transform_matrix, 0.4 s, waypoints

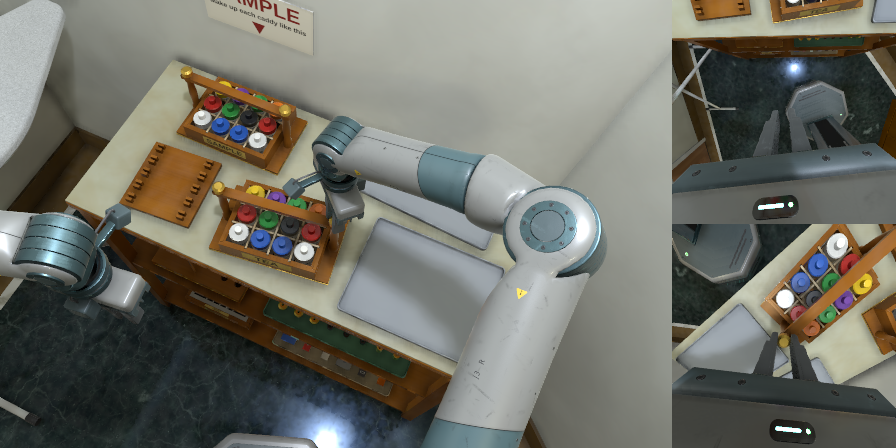R 629 -137 149, 0 0 -100, 91 41 0, 23. L 392 180 247, 0 0 -100, -23 -97 0, 17. Base. Camera 175 -137 1087, 43 0 -90, 7 -100 3
right matrix: -0.411 0.912 0.000 0.629 0.912 0.411 0.003 -0.137 0.003 0.001 -1.000 0.149; gripper: 0.023
left matrix: 0.974 -0.226 0.000 0.392 -0.226 -0.974 0.000 0.180 0.000 0.000 -1.000 0.247; gripper: 0.017
base: 0.000 0.000 0.000

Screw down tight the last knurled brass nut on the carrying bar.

right matrix: 0.235 0.972 0.000 0.630 0.972 -0.235 0.003 -0.137 0.003 -0.001 -1.000 0.149; gripper: 0.000
left matrix: 0.974 -0.226 0.000 0.392 -0.226 -0.974 -0.001 0.180 0.000 0.001 -1.000 0.247
